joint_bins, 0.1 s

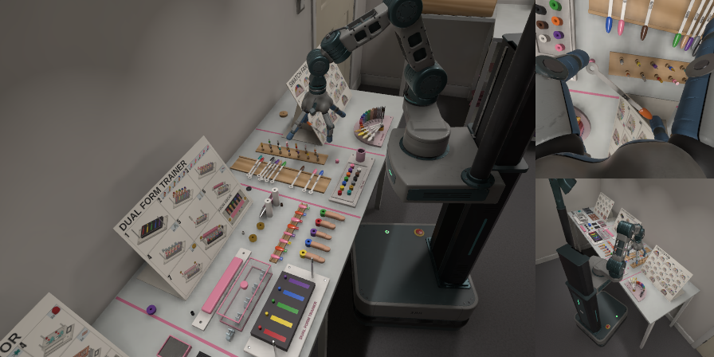R joints 92 -100 18 110 0 52 62, 419 -115 926, 2 0 -100, 59 -81 1, 132, tips 0 -76 157, 122 0 140, 0 75 157, -121 0 141. Torso joints 583. Base. Camera 405 1003 1721, 15 -72 -68, -99 -11 -10

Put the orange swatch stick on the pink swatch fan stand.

136 126 118 141 130 125 97 206 128 128 128 128 128 128 128 128 128 128 128 128 128 128 128 128
